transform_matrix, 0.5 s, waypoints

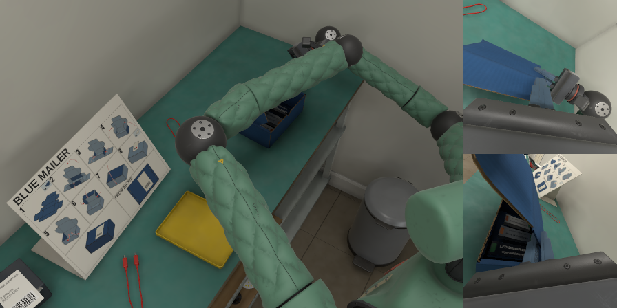R 851 -323 138, 5 93 -35, 67 23 70, 7. L 777 -320 238, 73 1 -68, 32 -89 32, 0. Base. Camera 35 543 1127, 50 -40 -77, -62 -79 1
right matrix: -0.740 0.671 0.046 0.851 0.269 0.232 0.935 -0.323 0.617 0.704 -0.352 0.138; gripper: 0.007
left matrix: 0.605 0.316 0.731 0.777 0.451 -0.893 0.012 -0.320 0.656 0.322 -0.683 0.238; gripper: 0.000
base: 0.000 0.000 0.000

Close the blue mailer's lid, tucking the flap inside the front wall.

right matrix: -0.747 0.662 0.050 0.850 0.267 0.230 0.936 -0.325 0.608 0.713 -0.349 0.137; gripper: 0.005
left matrix: 0.617 0.283 0.735 0.763 0.431 -0.902 -0.015 -0.324 0.659 0.326 -0.678 0.215
